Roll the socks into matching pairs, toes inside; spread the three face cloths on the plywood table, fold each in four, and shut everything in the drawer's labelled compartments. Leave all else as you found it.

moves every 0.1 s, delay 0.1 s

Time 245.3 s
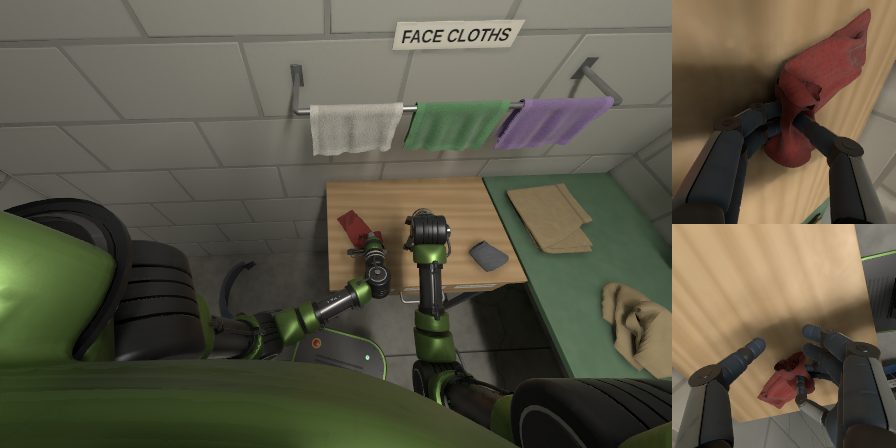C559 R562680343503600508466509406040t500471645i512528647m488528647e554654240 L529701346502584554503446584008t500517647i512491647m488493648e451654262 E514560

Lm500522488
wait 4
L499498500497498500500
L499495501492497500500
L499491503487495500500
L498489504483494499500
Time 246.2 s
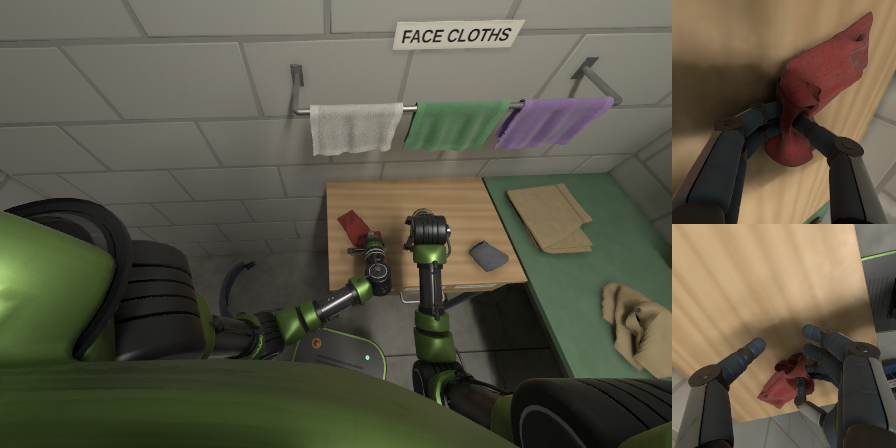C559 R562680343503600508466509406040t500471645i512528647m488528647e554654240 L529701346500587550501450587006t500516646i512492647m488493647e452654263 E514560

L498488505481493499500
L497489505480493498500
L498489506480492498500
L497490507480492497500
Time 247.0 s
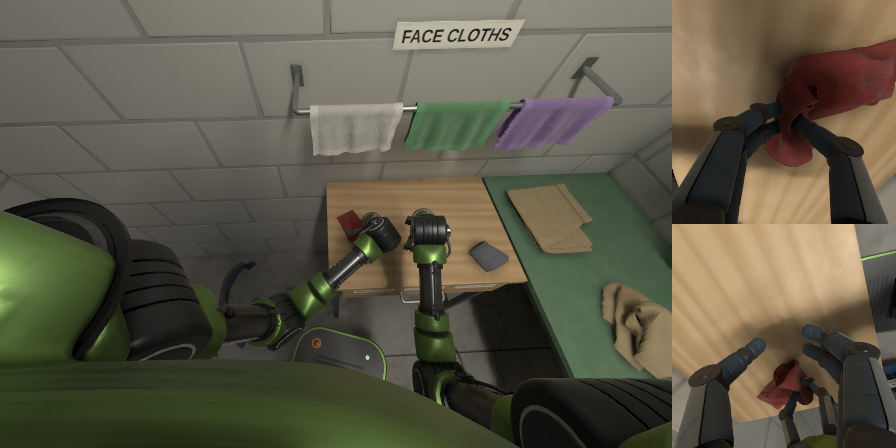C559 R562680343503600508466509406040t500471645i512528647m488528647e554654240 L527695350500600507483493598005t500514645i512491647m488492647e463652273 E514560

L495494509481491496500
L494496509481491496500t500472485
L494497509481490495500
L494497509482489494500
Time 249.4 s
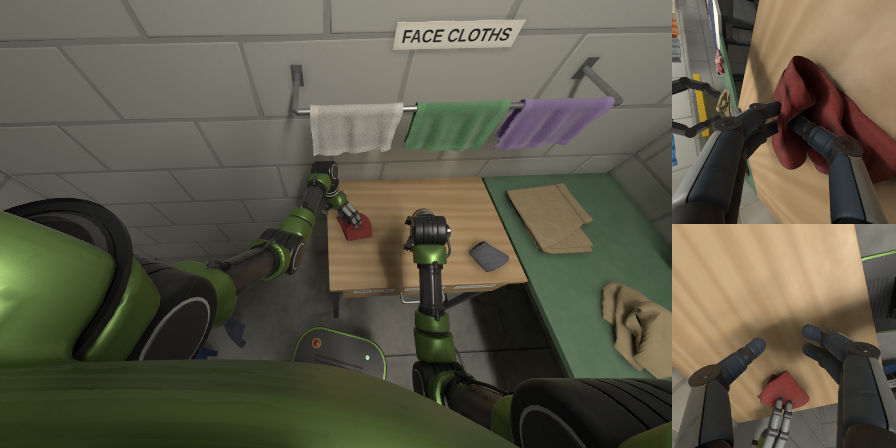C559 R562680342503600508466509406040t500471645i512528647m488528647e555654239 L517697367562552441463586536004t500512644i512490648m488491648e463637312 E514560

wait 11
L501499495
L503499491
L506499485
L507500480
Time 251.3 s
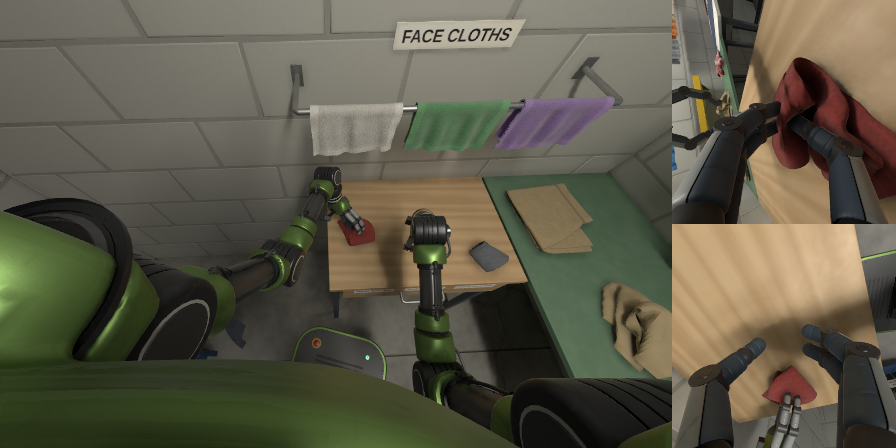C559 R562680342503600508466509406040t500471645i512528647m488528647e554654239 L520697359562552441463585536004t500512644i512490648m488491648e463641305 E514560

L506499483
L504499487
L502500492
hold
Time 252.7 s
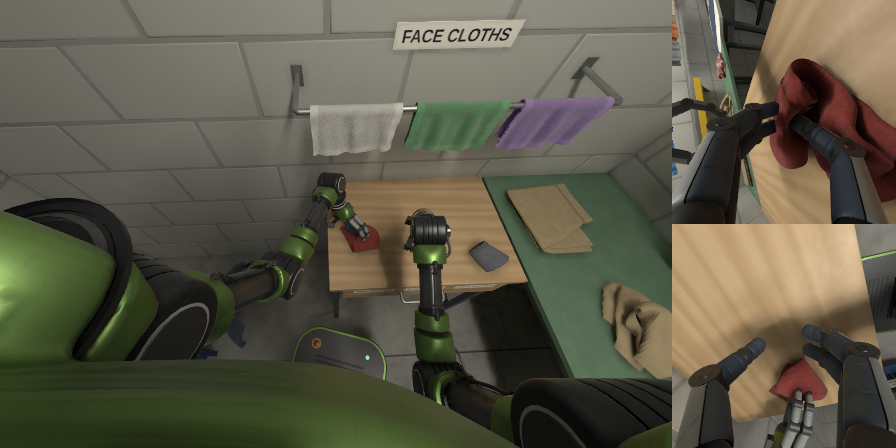C559 R562680343503600508466509406040t500471645i512528647m488528647e554654239 L523696353562552441463586536010t500514644i512487647m488487647e463644299 E514560

L498495501i500495500m500495500
L496495502t500502500i500499500m500499500
L493495506500501501500t500499500
L491495508
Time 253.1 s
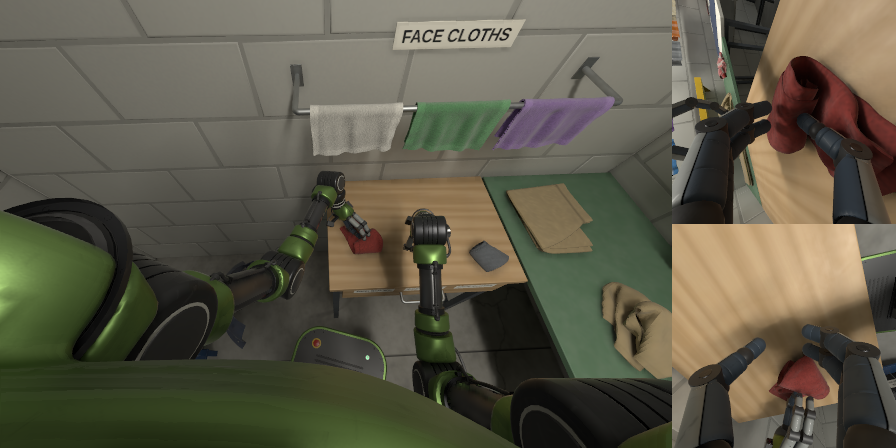C559 R562680343503600508466509406040t500471645i512528647m488528647e554654239 L522694353562552441463586536027t500523646i512479647m488479647e463644299 E514560

L488495511
L487495512500501501500
L490496509
hold
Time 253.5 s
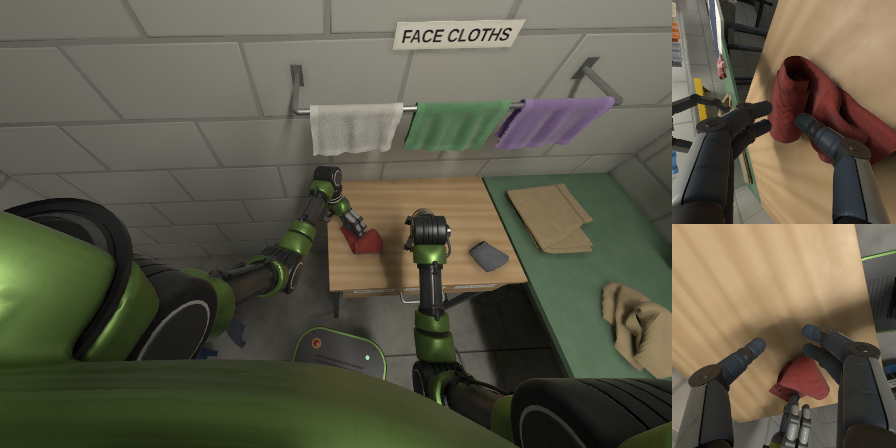C559 R562680343503600508466509406040t500471645i512528647m488528647e554654239 L518693357561552441462585536026t500522646i512479647m488479647e462643302 E514560

hold
hold
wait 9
L500495499500501499500t500504500i500496500m500496500
L501490498500502499500t500509500i500491500m500491500
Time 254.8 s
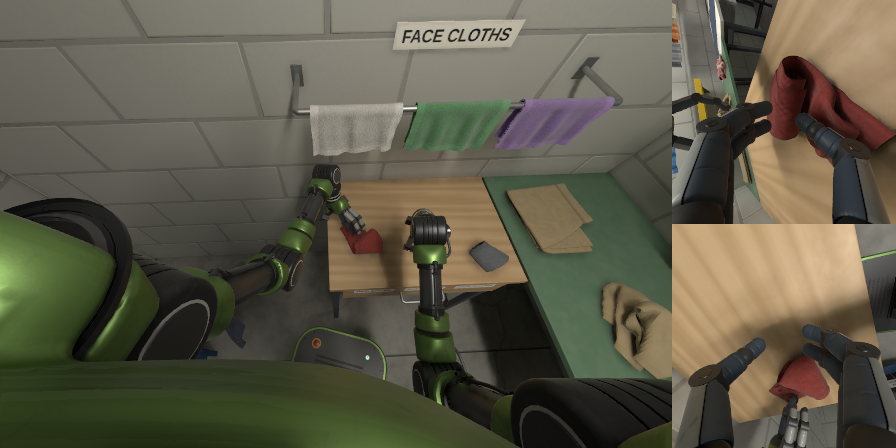C559 R562680343503600508466509406040t500471645i512528647m488528647e554654239 L517693358561553440462585536026t500522646i512479647m488479647e462642303 E514560

L503485495499504498500
L506483491499505498500
L510484485501508500500
L513487480504511502500
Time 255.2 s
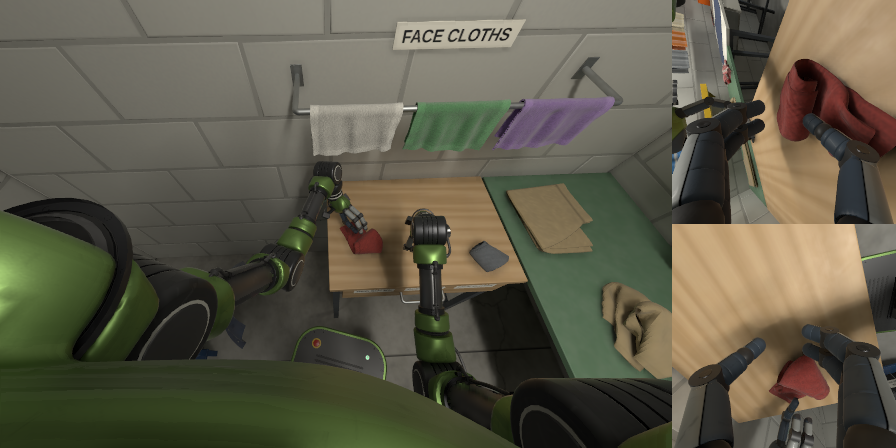C559 R562680342503600508466509406040t500471645i512528647m488528647e555654239 L519688356559551437465586537042t500530646i512471647m488471647e463642303 E514560

L515491476506514504500
L516493475508515506500
L513494479511513507500
L510495484514510508500
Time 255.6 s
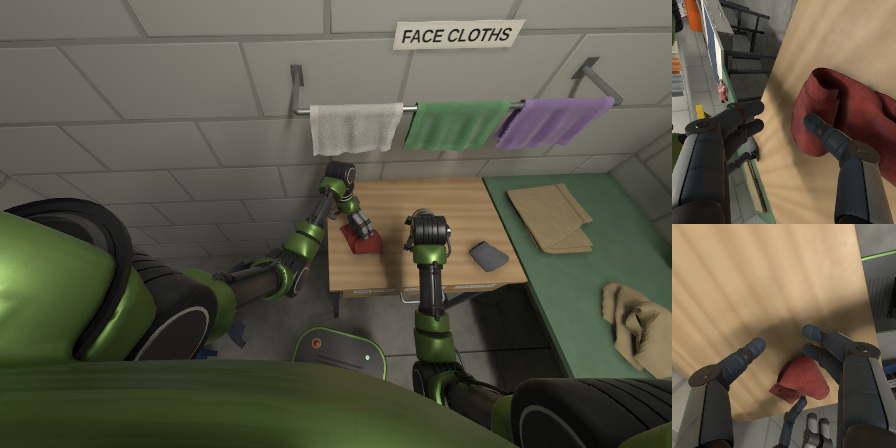C559 R562680342503600508466509406040t500471645i512528647m488528647e554654239 L523685350548557433467582547043t500531646i512470647m488470647e466643300 E514560

L506497488517508509500
L504497490518507510500
L503497491519507510500
L503497492519507509500
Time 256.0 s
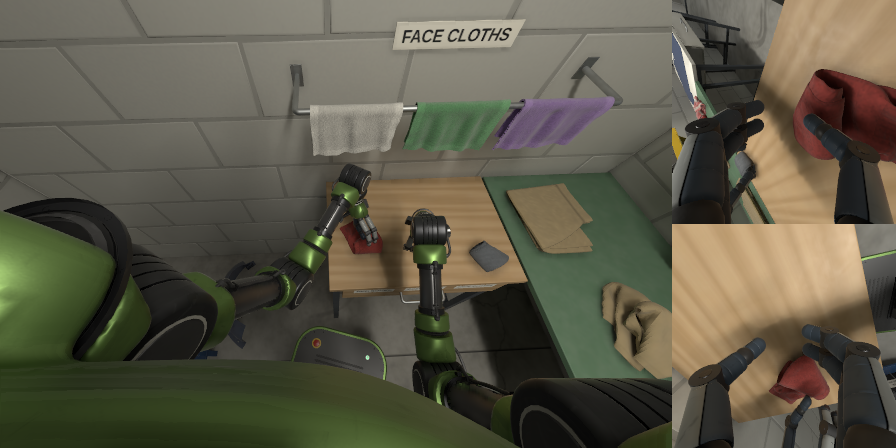C559 R562680343503600508466509406040t500471645i512528647m488528647e554654239 L525685345534573441466569564043t500531646i512470647m488470647e468645294 E514560

L503498493519506509500
L503498494519506509500
L503498494519506509500
L502498494519507509500
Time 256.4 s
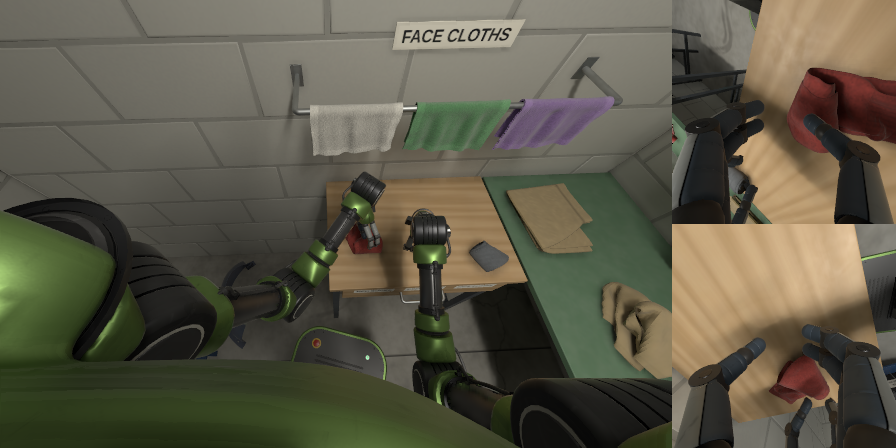C559 R562680343503600508466509406040t500471645i512528647m488528647e554654239 L526684344520589459465546581043t500531646i512470647m488470647e468647288 E514560

L501499494519507508500
L501500494519507508500
L501501494520507506500
L501503493520507506500
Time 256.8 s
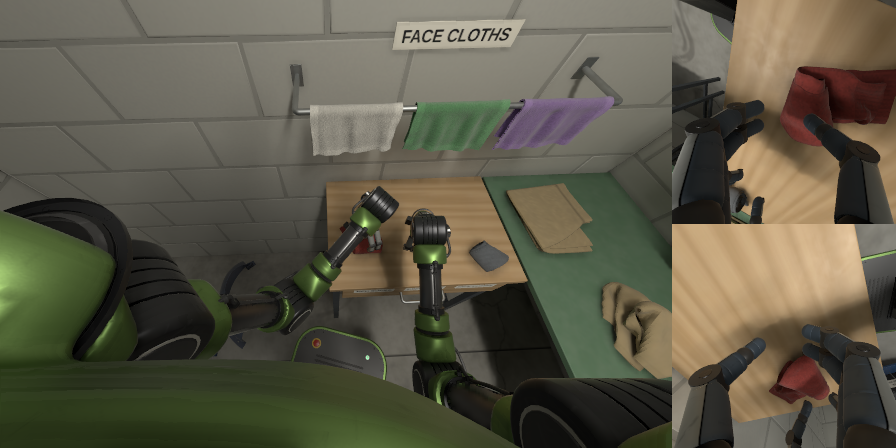C559 R562680343503600508466509406040t500471645i512528647m488528647e554654239 L526684342509597478468523592043t500531646i512470647m488470647e468649281 E514560

L500505493520507505500
L500506493520507505500
L500508494520507504500
L500509494520507504500
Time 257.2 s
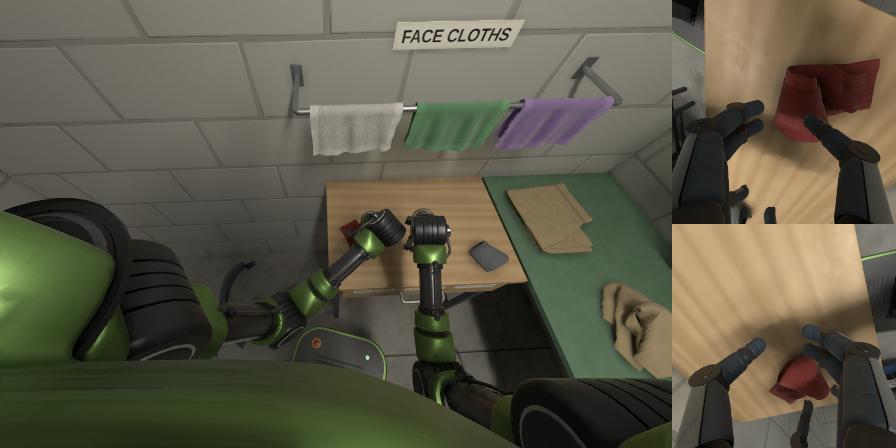C559 R562680343503600508466509406040t500471645i512528647m488528647e554654240 L526686341502600501475500597043t500531646i512470647m488470647e464651274 E514560

L500511495521507504500
L500512495521508505500
L500513495520507505500
L500513496519507504500
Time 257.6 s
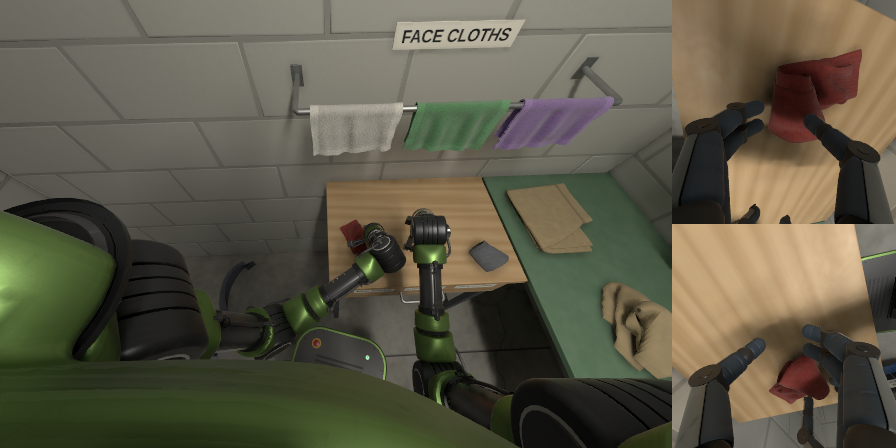C559 R562680343503600508466509406040t500471645i512528647m488528647e554654240 L527690340497597525484475596043t500531646i512470647m488470647e458653267 E514560

L500513497518505503500
L499514499516503502500
L500515500514501502500
L499515500512500501500
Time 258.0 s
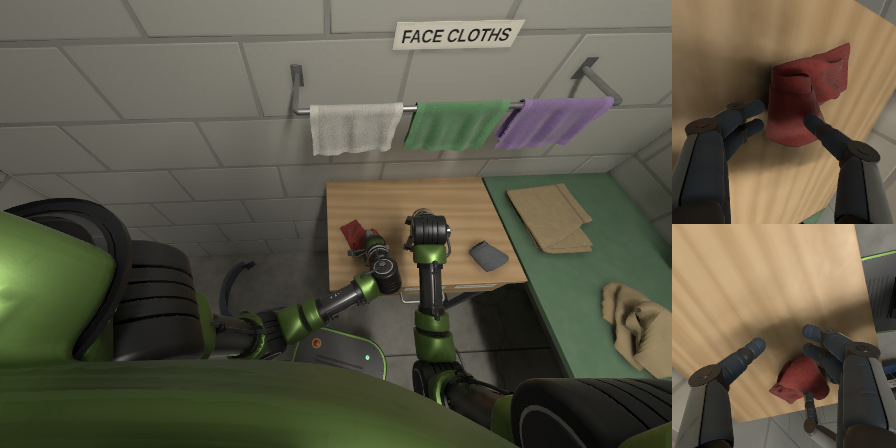C559 R562680343503600508466509406040t500471645i512528647m488528647e554654240 L527694340495590544490456589043t500531646i512470647m488470647e453654263 E514560

L500513501510500501500
L500510500508500501500
hold
L499502500
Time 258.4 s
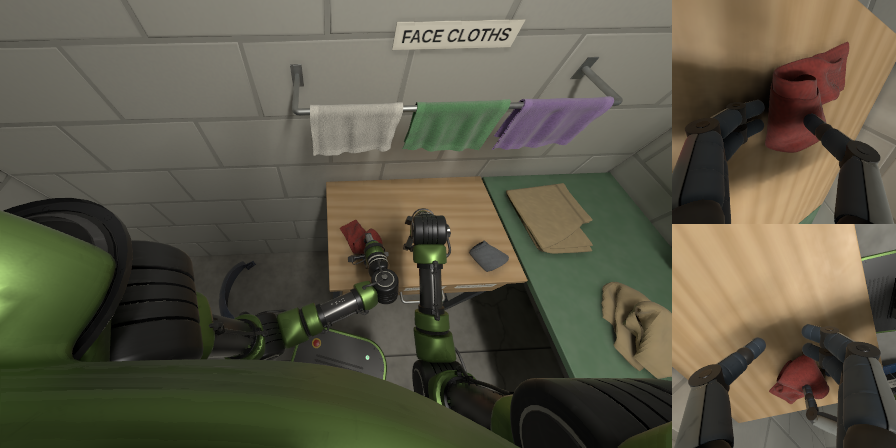C559 R562680343503600508466509406040t500471645i512528647m488528647e554654240 L527699341494584553491446584043t500531646i512470647m488470647e452654263 E514560

hold
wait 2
Lt500499500i500501500m500501500
L500501500t500494500i500505500m500505500
L499502501
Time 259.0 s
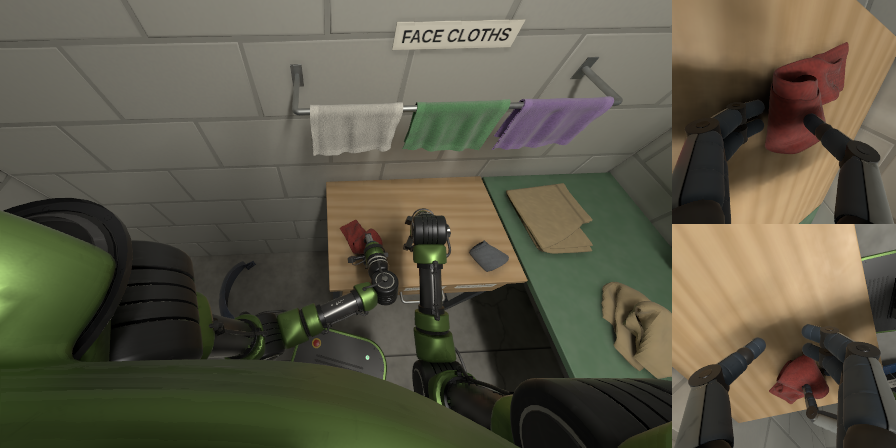C559 R562680343503600508466509406040t500471645i512528647m488528647e554654240 L527699341494584554491445583043t500531646i512470647m488470647e452654263 E514560

L499502502t500494500i500505500m500505500
L499502502t500494500i500505500m500505500
L499501503t500494500i500505500m500505500
L499501503t500494500i500505500m500505500
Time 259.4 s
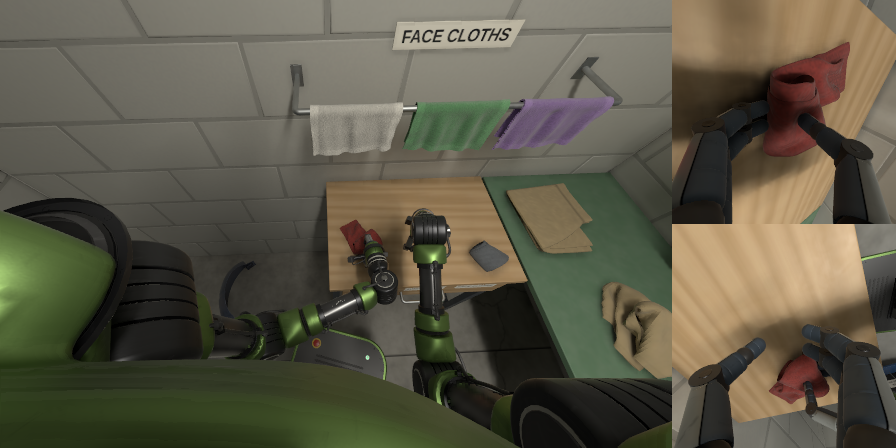C559 R562680343503600508466509406040t500471645i512528647m488528647e554654240 L526700342494584554491445583031t500524646i512476647m488476647e453654263 E514560

L499502503t500494500i500505500m500505500
L499502503t500494500i500505500m500505500
L499502503t500494499i500505500m500505500
L499502503t500493499i500505500m500505500
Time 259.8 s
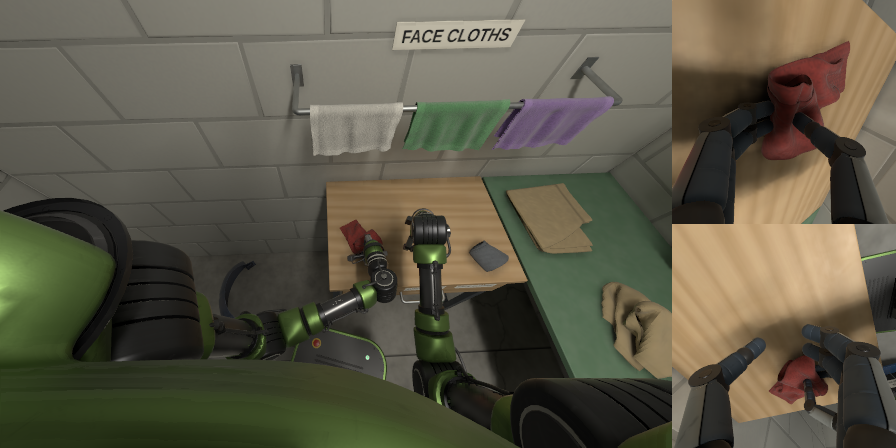C559 R562680343503600508466509406040t500471645i512528647m488528647e554654240 L526701343494584554491445583018t500517646i512482647m488482647e453654263 E514560

L499502502t500493499i500505500m500505500
L499503502i500506500m500505500
L499502502t500499500i500506500m500506500
L499502502i500507499m500506499
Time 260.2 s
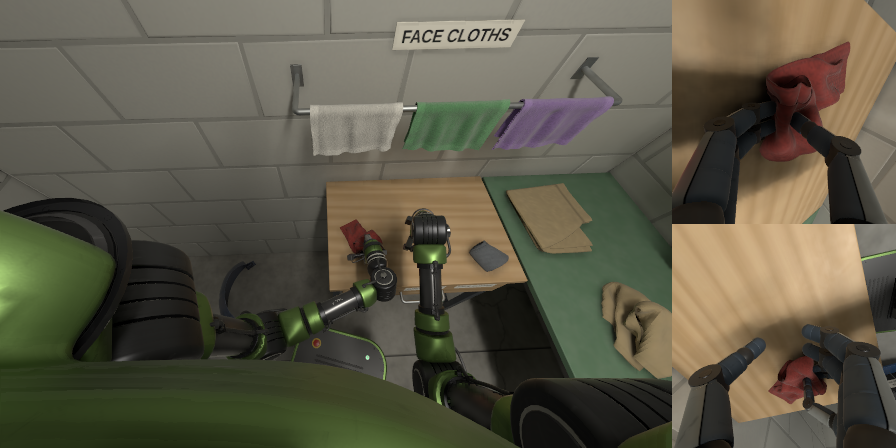C559 R562680343503600508466509406040t500471645i512528647m488528647e554654240 L526701344494584554491445583012t500514646i512485647m488486647e453654263 E514560

Lt500499499i500507499m500507499
Li500507499m500507499
Li500507499
Li500507499m500506499
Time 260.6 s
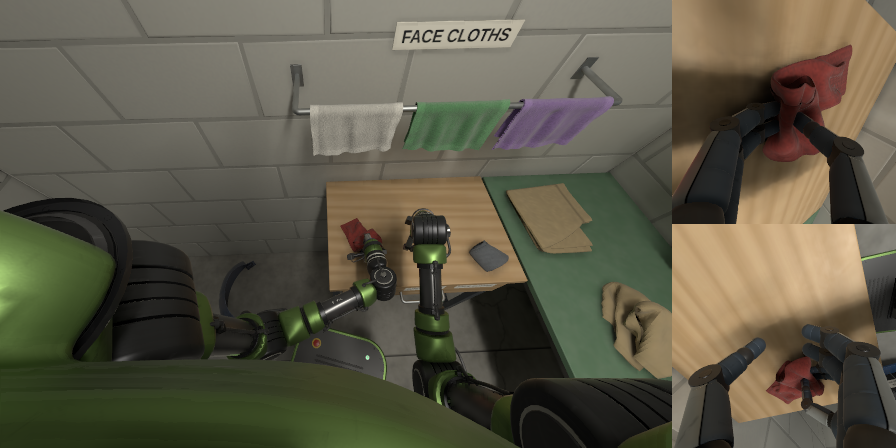C559 R562680343503600508466509406040t500471645i512528647m488528647e554654240 L526701345494584554491445583011t500517647i512488648m488490647e454653263 E514560

Lt500496499i500508499m500507499
Li500508499m500507499
Li500503499m500507499
Lt500494498i500505498m500503499
Lt500484494i500512495m500511495
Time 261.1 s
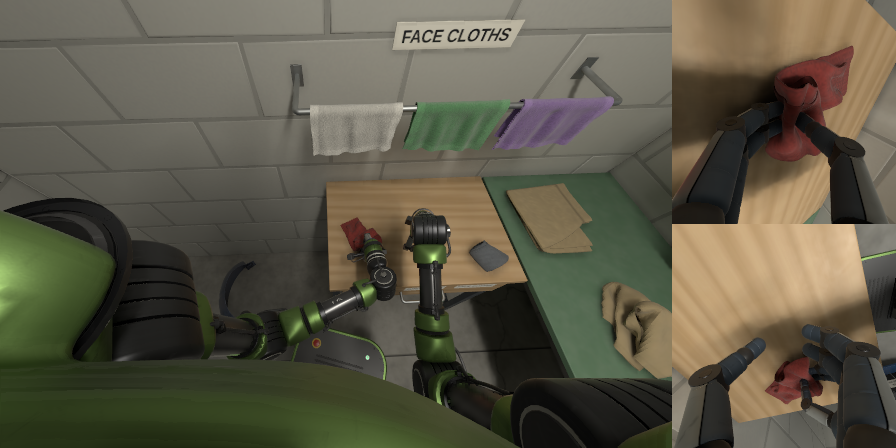C559 R562680343503600508466509406040t500471645i512528647m488528647e554654240 L526701345494584554491445583008t500518647i512492648m488494648e454653263 E514560

Lt500474488i500520490m500518490
Lt500468483i500525487m500523487
hold
Li500524487
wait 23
L499498501496499499500
L499495502492497498500
L499491503487496498500
L498489504483495497500
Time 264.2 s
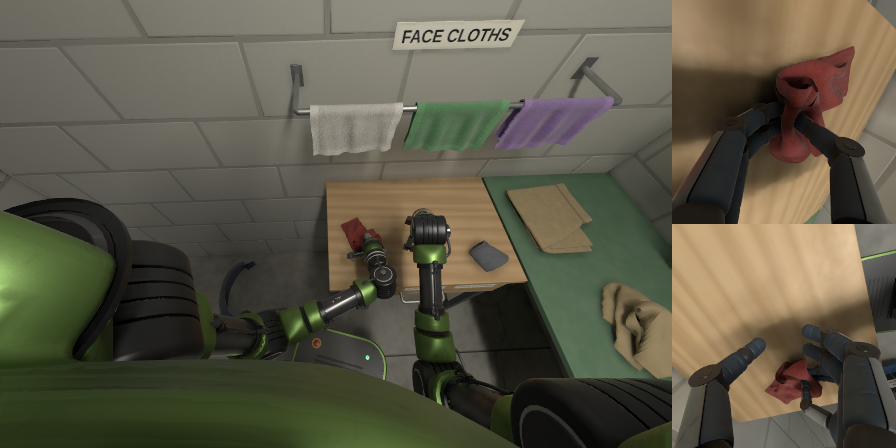C559 R562680343503600508466509406040t500471645i512528647m488528647e554654240 L526701345494586551489448585006t500516646i512493648m488495647e454653264 E514560

L498488505481494496500
L498488506481493496500
L497489506481492495500
L496489507481491495500t500471485
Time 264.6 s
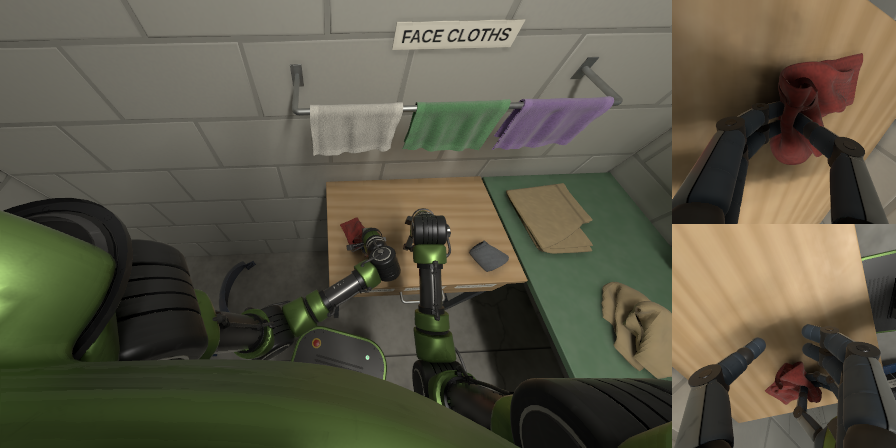C559 R562680343503600508466509406040t500471645i512528647m488528647e554654240 L525698346495594533482467593005t500516645i512493648m488494647e458653267 E514560

L495490508481491494500
L495491509481491494500
L495492509481491494500
L494493509481491494500
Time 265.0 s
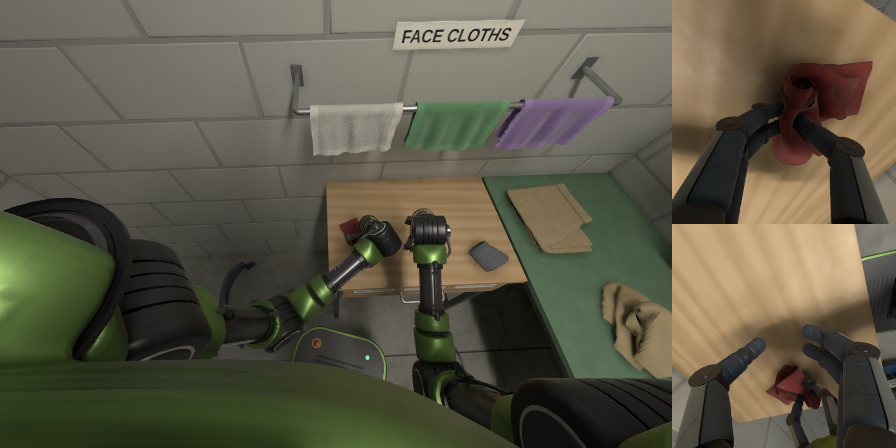C559 R562680343503600508466509406040t500471645i512528647m488528647e554654240 L524695348499599511471489595005t500515645i512493648m488494647e463652273 E514560

L494494509481491494500
L494495510482491494500
L493496510482491493500
L492497509483490491500
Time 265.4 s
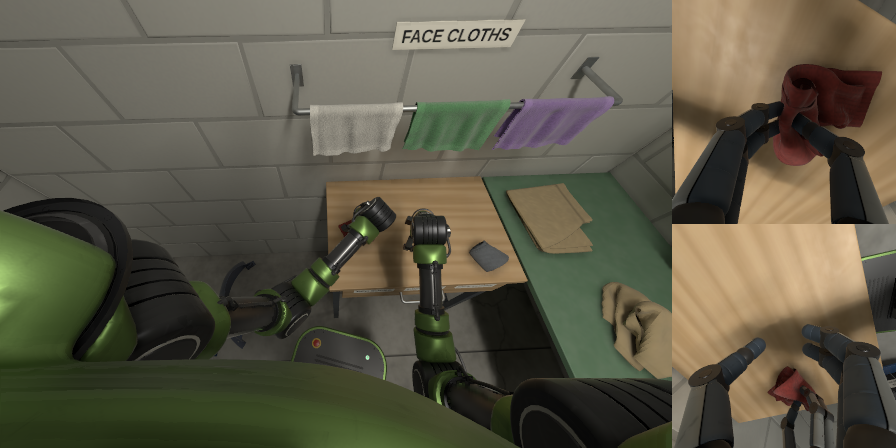C559 R562680343503600508466509406040t500471645i512528647m488528647e554654240 L523693351506599489461512591005t500515645i512492648m488494648e467650280 E514560

L492498510484489490500
L492498510484489490500t500473486
L492498510484489490500
L492499510484489490500
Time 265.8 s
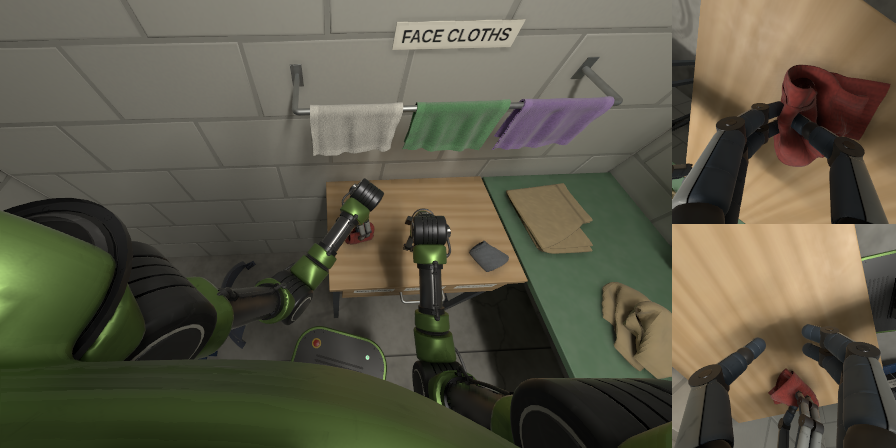C559 R562680343503600508466509406040t500471645i512528647m488528647e554654239 L521692354519594471454534582004t500514644i512492648m488493648e467647287 E514560

L492499511484489490500
L491500511484489490500
L491500512485489489500
L490502512486489489500
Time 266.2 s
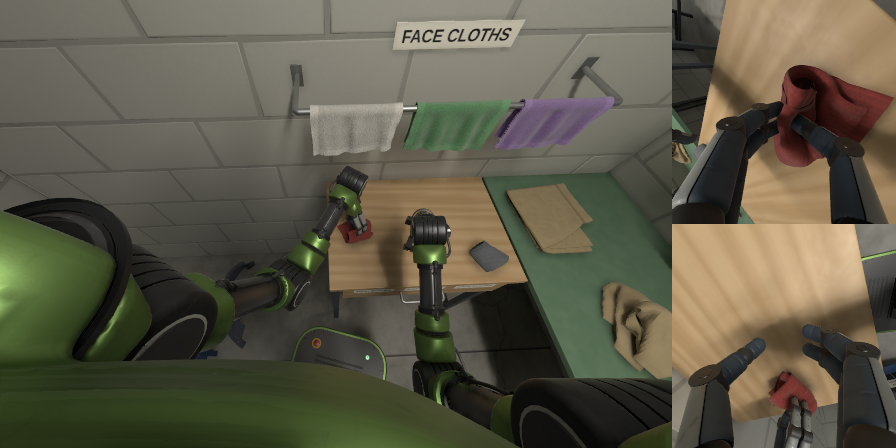C559 R562680343503600508466509406040t500471645i512528647m488528647e554654239 L519692357532586459450551569004t500514644i512492648m488493648e467645294 E514560

L490503512487488488500
L489505512488487488500
L489506513488487487500
L489507513489487488500
